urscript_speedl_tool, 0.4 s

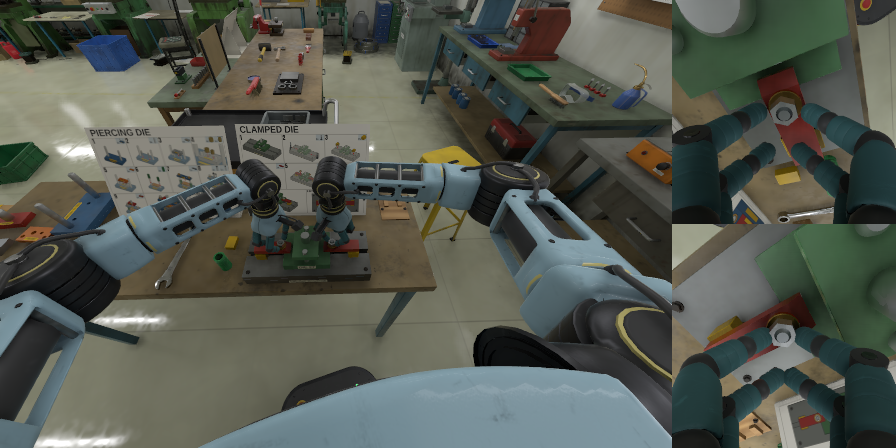R -2 519 363, 4 100 7, -88 0 47, 15, tips 19 -16 130, 19 16 130, -19 6 127, -19 -6 127. L -171 519 347, -8 100 3, -35 0 -94, 26, tips 19 21 130, 19 -21 131, -19 -15 129, -19 14 129. Base. Camera 623, 0 79 61, 100 0 0

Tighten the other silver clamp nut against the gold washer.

speedl(in_tool([0.015, -0.033, -0.002, 0.15, 0.00, 1.84]), a=5) # right
rq_move(253) # right
set_thumb([0.000, -0.005, 0.002]) # right
set_index([0.000, 0.008, 0.004]) # right
set_middle([0.000, 0.008, 0.004]) # right
set_ring([0.000, -0.007, 0.004]) # right
speedl(in_tool([0.017, 0.037, -0.001, -0.18, 0.00, -2.07]), a=5) # left
rq_move(199) # left
set_thumb([0.000, -0.007, 0.002]) # left
set_index([0.000, 0.006, 0.001]) # left
set_middle([0.000, -0.006, 0.004]) # left
set_ring([0.000, 0.006, 0.003]) # left
set_base([0.000, 0.000, 0.000])
